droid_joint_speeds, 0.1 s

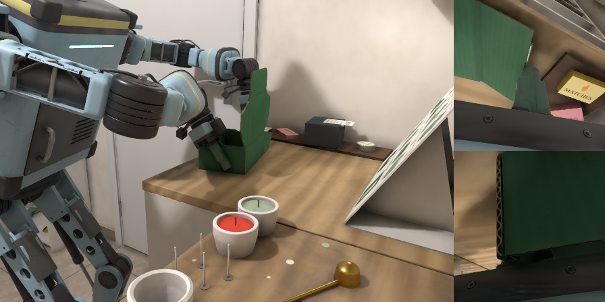R joints 98 -2 -96 97 40 -97 105, 465 85 876, 56 -6 -82, 10 100 -1, 9. L joints 89 77 -73 107 80 -71 26, 478 428 892, 21 -8 -97, 8 99 -6, 0. Torso joints 432. Base. Camera 678 -758 1185, -24 92 -30, 97 25 1

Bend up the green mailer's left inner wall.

[0.00, 0.01, 0.00, -0.01, 0.00, 0.01, -0.01, 0.93, -0.17, 0.05, 0.17, -0.35, 1.18, 0.34, -0.60, 1.00, 0.000, 0.000, 0.000, 0.00]
